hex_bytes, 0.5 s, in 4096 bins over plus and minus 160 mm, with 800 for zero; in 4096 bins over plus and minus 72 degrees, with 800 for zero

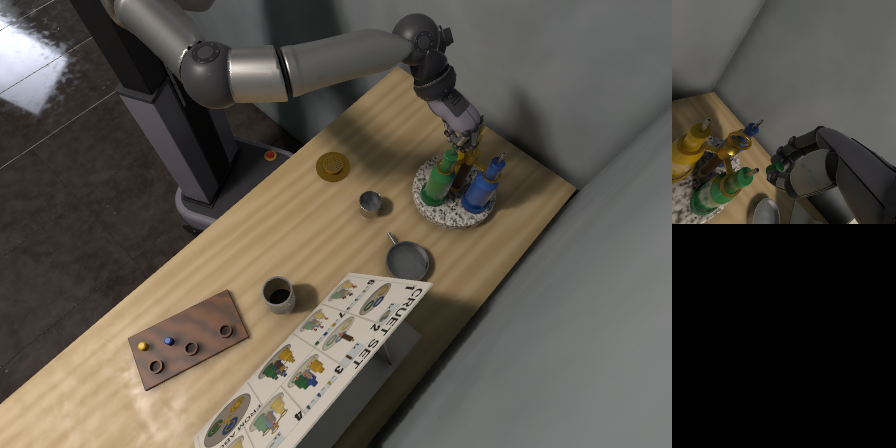R 213 630 450, 9 100 -1, 75 -8 -66, 6, tips 12 31 104, 20 49 105, 5 49 105, -8 36 47. Base. Camera 873, 0 91 42, 100 0 0

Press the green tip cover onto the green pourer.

8167FC824800800800FFF800800800800800800800800800800800800800800800
